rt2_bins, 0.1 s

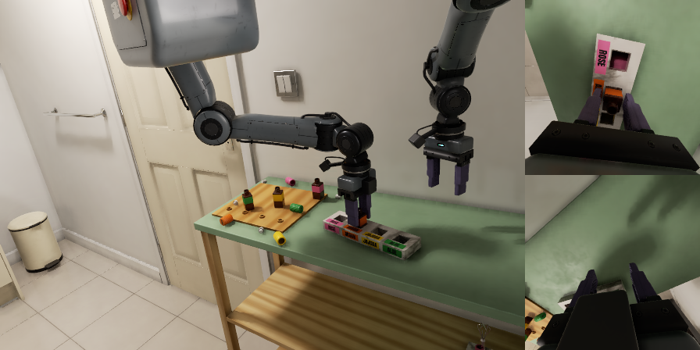R 527 -145 125, 0 0 -100, 0 -100 0, 60. L 366 -13 51, 0 0 -100, 98 17 0, 40. Base. Camera -231 -683 538, 42 83 -36, 86 -50 -14

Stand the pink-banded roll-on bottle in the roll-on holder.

0 128 128 128 128 128 128 92 128 128 134 128 128 128 146 128 128 128
